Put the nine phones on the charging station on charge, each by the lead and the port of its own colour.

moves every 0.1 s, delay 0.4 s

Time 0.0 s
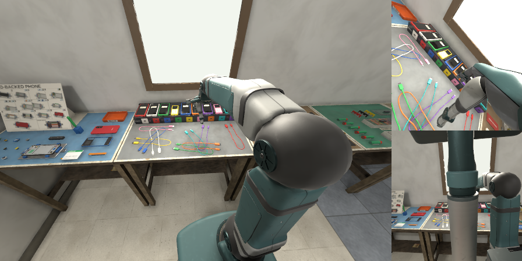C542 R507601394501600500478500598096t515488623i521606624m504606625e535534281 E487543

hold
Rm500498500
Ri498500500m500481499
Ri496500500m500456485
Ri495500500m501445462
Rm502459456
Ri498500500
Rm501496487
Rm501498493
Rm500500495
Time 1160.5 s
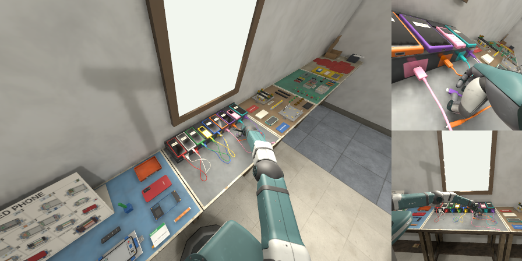C550 R588707414479597512551500586008t518530606i518564608m506543574e570623301 E552550

R500502500
R500504500i501495500
R500506500i500495500
R500507500t500500501i500495500
Rt500499500i500498499
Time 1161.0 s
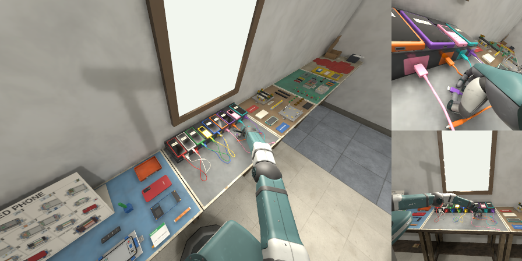C550 R588708414480597513550499587003t518534606i518560608m506543574e570624301 E552550

R500508498t500505498i501494497m500500497
Rt501509496i502491495
R500508499m500500497
Rm500500497
R499508499m500500497
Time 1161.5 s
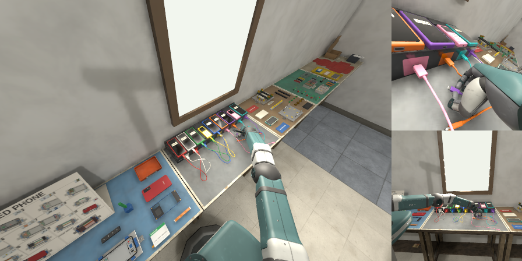C550 R588708415480597513550499587002t518534605i518558607m506543573e570626301 E552550

Rm500500497
hold
R500501501500500500500m500500497
R499501500501503502500
R498501499502506505500i501491496m500500497
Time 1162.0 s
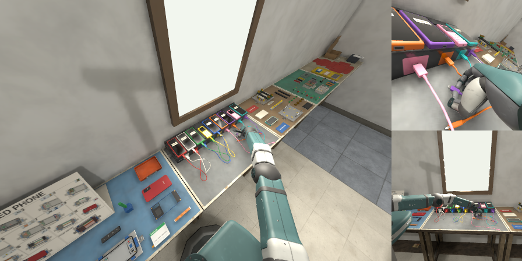C550 R589708415480597513550499587001t519534605i519557607m506543568e570626301 E552550

R498501498504509507500m500501497
R500502499506512509500t500509496
R501502500508514511500
R501502500509514511500m500501499
R501502501510513511500
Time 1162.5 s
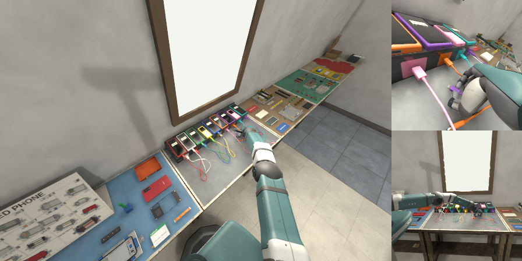C550 R588708414475595518556499583001t519534606i518557608m506544564e570622301 E552550

R501503501511512511500
R500503501512511510500
R500503500512511510500
R500503500513510510500
R501504501513509510500
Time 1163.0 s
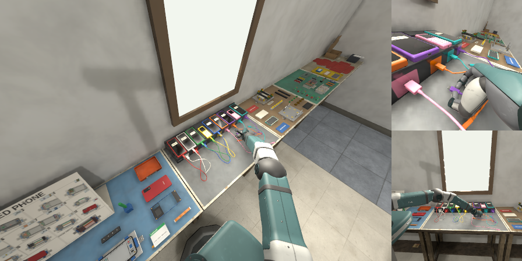C550 R588708416465584540574499567002t518534606i519557607m506545562e571617301 E552550

R501505501510506508500
R500507500507504505500
hold
hold
hold
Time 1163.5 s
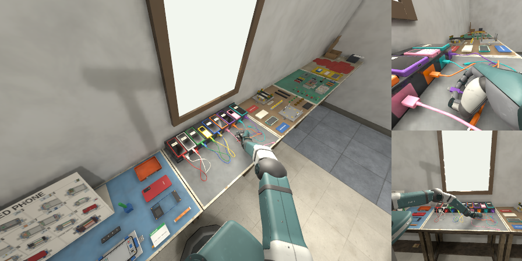C550 R588707417461567563584499554002t518534606i519557608m506545562e571618301 E552550

R500507500t501514493i503487492m500500501
R500509500t502517491i504483490
Rt502518490i504483489
hold
hold
R500501501497499499500
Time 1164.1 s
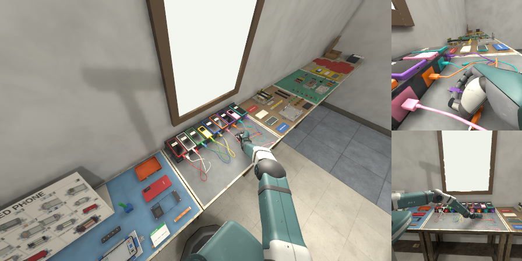C550 R588707417461564566585498553002t518534606i519557607m506545563e571619302 E552550

R500499500495498498500t501517491i503484490
R499494500495498498500
R499487499495498498500
R499477501497498498500t501512493i502488492m500500499
R498472503t501508496i501491495
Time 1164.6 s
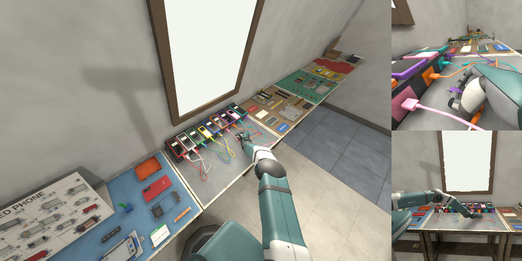C550 R588707417461567563584498554002t518534606i519557608m506545563e571617301 E552550

R493475508500499500500t501506497i501493496
R488483514500498500500
R486491518500497500500
R486496517
R491497511
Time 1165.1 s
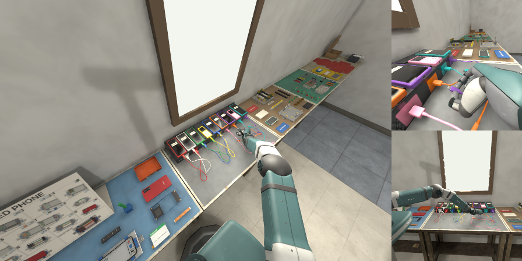C550 R586696419460571559582499557001t518535606i519557608m506545562e570609301 E552550

R496499504500499500500
hold
hold
R499499503
R497499507499499500500
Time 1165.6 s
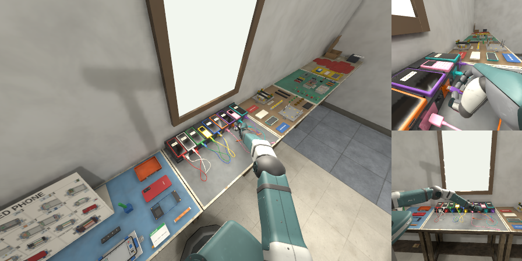C550 R582694424459571557580499559001t518535606i519557608m506545562e568613302 E552550

R495499508498498499500
R495498507497498499500
R497498504
hold
hold
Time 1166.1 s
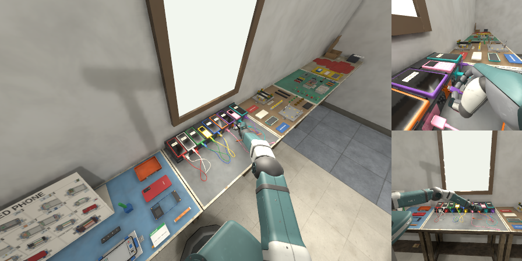C550 R580694427458572556580499560001t518535606i519557608m506545562e567617302 E552550

R500500501
R500500502
R499500502t501506498
Ri501494497
R499499501t502505498
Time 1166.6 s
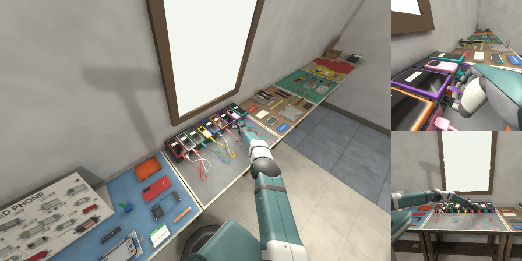C550 R580694428458573554579500561001t518535606i519557608m506545562e567619302 E552550

Rt501505498
hold
hold
hold
hold
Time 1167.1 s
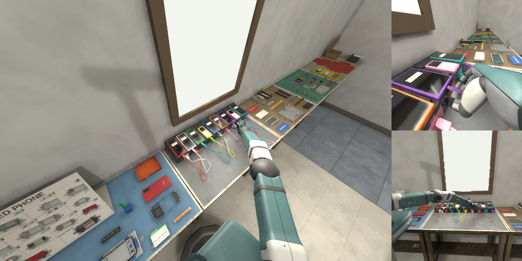C550 R579694429458573554579500561002t518534606i519557608m506545562e566620302 E552550

R500499500
R500498500
R500498500
R500498500
R500498500
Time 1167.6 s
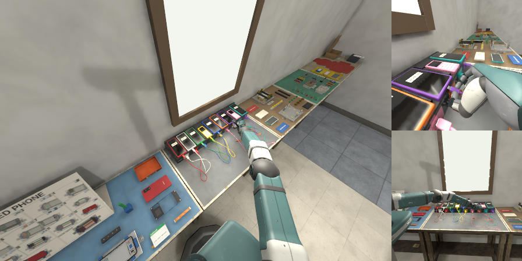C550 R579693429458573554579500561002t518534606i519557608m506545562e566620302 E552550

hold
hold
R500500500
hold
Rt502506497i501494496
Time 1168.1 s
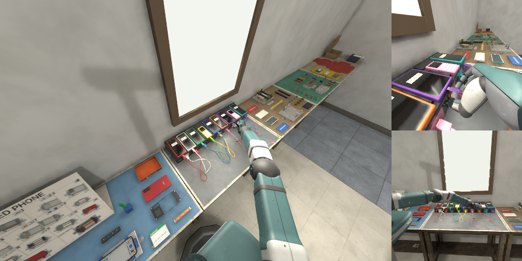C550 R579693429458573554579500561002t518534606i519557608m506545562e566619302 E552550

R500499500t502507497i501493496
R500498500
Rt501507497
R499498500
R499497501500499499500
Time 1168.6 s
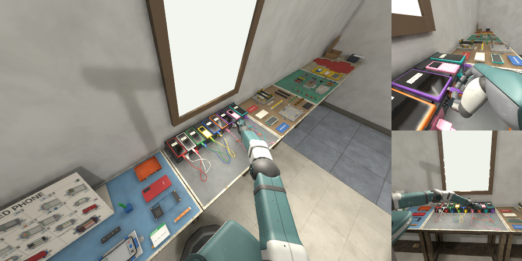C550 R579693429458573554579500561002t518534606i519557608m506545562e566619302 E552550

hold
R499498501t501508496i501492495
Rt502510495i502491494
Rt502511495i502489494
Rt502513494i502488493
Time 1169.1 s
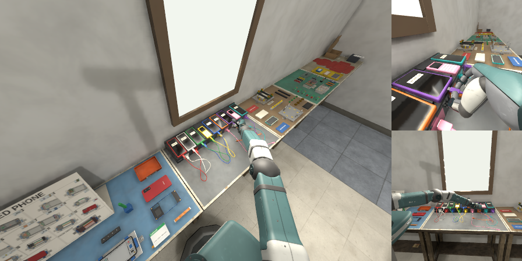C550 R579692429458573553578500562002t518534606i519557608m506545562e566619302 E552550

Rt502514493i503487492
Rt503515492i502485490
Ri499485489
Rt503514493i502486491
Rt502515491i503485490
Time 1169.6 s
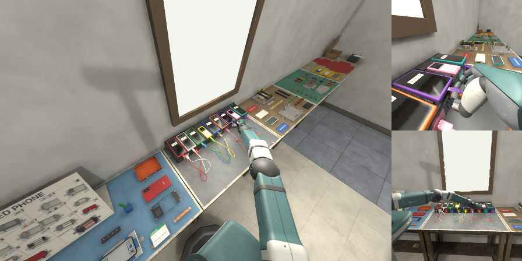C550 R579691429458573554578500562001t518535606i523556609m506545562e566619302 E552550

hold
hold
Rt502513493i502487491
Rt502510495i501489493
Rt502507497i501493495
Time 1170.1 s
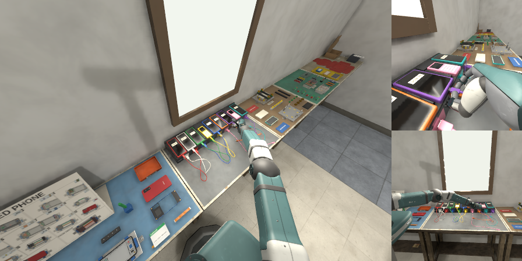C550 R579691429458573553578500562001t518535606i519557608m506545562e566619302 E552550

hold
Rt502509496i502491495
R499500501t501512493i502488492
R499500502t502515492i503486491
R498501502500500501500t502517490i502484489
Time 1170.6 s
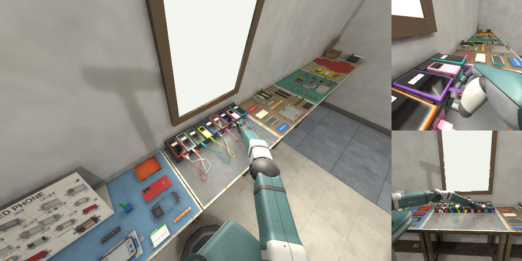C550 R579691429458573553578500562002t519535606i519557608m506545562e566619302 E552550

R498501502t503519489i503482487
Rt504520488i505481486
hold
hold
hold
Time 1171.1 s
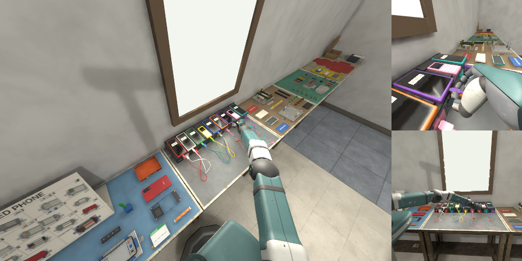C550 R578692430458573554579500562001t518535606i519557608m506545562e566620302 E552550

R499500502t504522487i505480485
R498500503t504522486i505479484
R498500504t504523486
R498501504
hold
hold
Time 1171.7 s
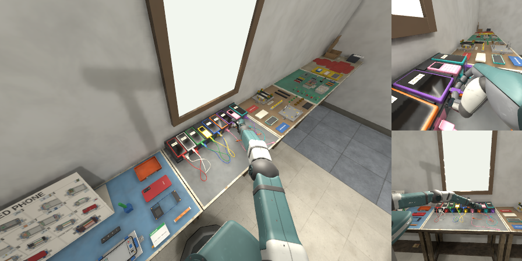C550 R578692430458573554579500562001t518535606i518557608m506545562e566621302 E552550

R500500501t505524484i506477482
R501500500t504519489i504481487
Rt501507497i501493496
Rt500499500i500501500
Rt500497500i500503500
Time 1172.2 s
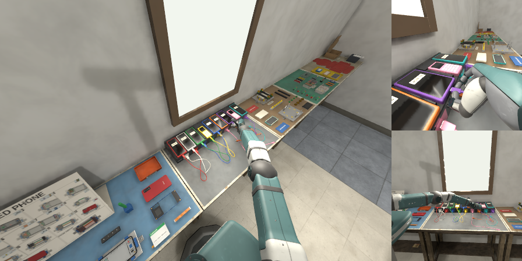C550 R578692431457573554579500562001t517535606i518557608m506545562e565623302 E552550

Rt500495500i499505500
Rt500491502i499509500m500499505
Rt500495501m500498507
Rt500499500i499504499m500499508
Ri500500499m500500506
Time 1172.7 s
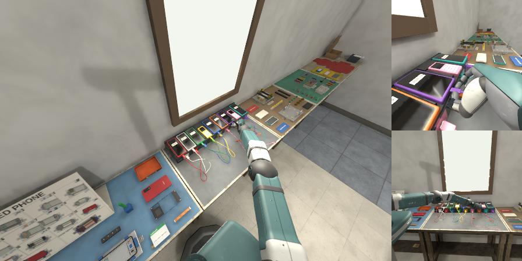C550 R578692430458573554579500562006t517532606i518560608m506545562e566622302 E552550

Ri500499500m500500505
Rm500500504
Rm500500504
hold
hold
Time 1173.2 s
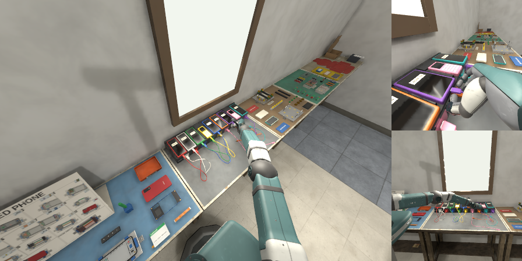C550 R578692430458573554579500562012t517528606i517566608m506543572e566622302 E552550

R500500499t500499500i500501500m500501502
R502501496501500500500
R505502492502501500500
R507502490503502500500
R507502490503502500500m500501500
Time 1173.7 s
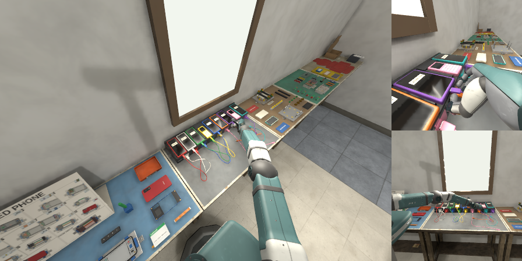C550 R578692430458573554579500562011t517528606i517566608m506543575e566622302 E552550

R504501494
Rm500500499
hold
Rt501505500i501495500
hold
